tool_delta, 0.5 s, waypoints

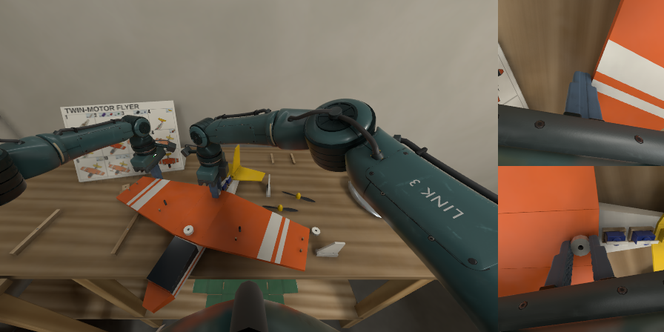R -105 406 388, 2 100 -1, 18 0 98, 22. L -338 429 476, 0 100 1, -15 1 -99, 0. Base. Head 0 38. Camera 494, 0 62 79, 100 0 0

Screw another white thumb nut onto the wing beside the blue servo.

R502501500499499389512 L500500500500500500501 B500500500
